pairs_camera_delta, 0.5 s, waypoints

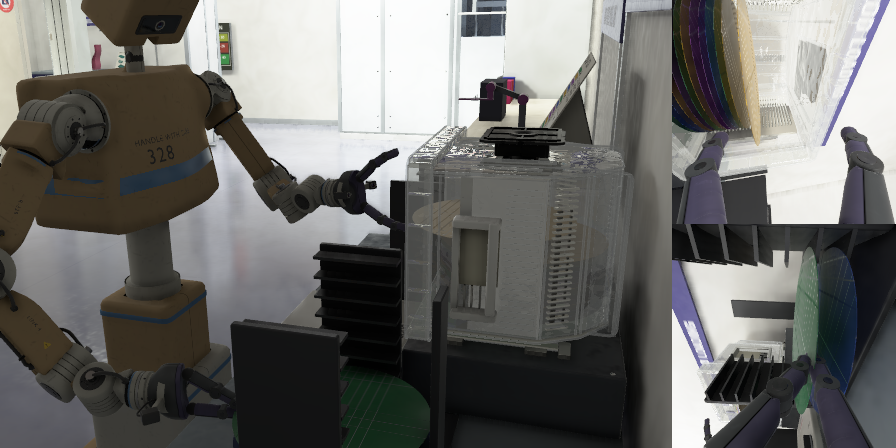R -138 259 1033, 99 -1 -12, 4 96 28, 0, tips 0 24 143, 0 35 158. L 120 -65 1323, 75 0 -67, -15 -97 -17, 126, tips 0 75 146, 0 -74 147. Base. Camera 1455, -2 -96 -29

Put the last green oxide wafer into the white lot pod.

R: position x=-48 y=-13 z=+5 rotation rx=-0.4 ry=-2.7 rz=-2.6 thumb thumb_x=+0 thumb_y=+36 thumb_z=-38 index index_x=+0 index_y=-58 index_z=-16 | L: position x=+14 y=-29 z=-13 rotation rx=-2.9 ry=+2.1 rz=-3.7 grip=-1 thumb thumb_x=+0 thumb_y=-1 thumb_z=+0 index index_x=+0 index_y=-1 index_z=+0 | base forward=+0 left=+0 turn_left=+0.0
